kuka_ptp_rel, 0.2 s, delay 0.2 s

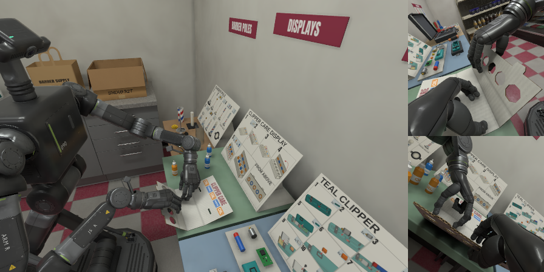R joints 11 37 -42 124 -6 -56 47, 429 -123 47, 39 10 -91, 89 22 40, 17, tips 15 31 125, 21 62 125, 4 63 125, -12 63 122, -27 65 109. L joints 50 11 -50 63 81 -75 -38, 467 -24 20, -32 -12 -94, -24 97 -4, 51, tips 14 -15 125, 24 -81 126, 6 -80 125, -10 -40 66, -22 -39 60. Torso joints 352. Base. Camera 504 -678 729, 8 84 -54, 100 -9 0

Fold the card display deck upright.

R: PTP_REL {A1 -0.20, A2 0.02, A3 0.01, A4 0.10, A5 -0.17, A6 0.03, A7 0.06}
R: GRIP(0.0)
R: SET_thumb({thumb_x 1.8, thumb_y 19.2, thumb_z -4.9})
R: SET_index({index_x 0.0, index_y -3.7, index_z -2.9})
R: SET_middle({middle_x 0.0, middle_y 0.2, middle_z -1.9})
L: GRIP(57.5)
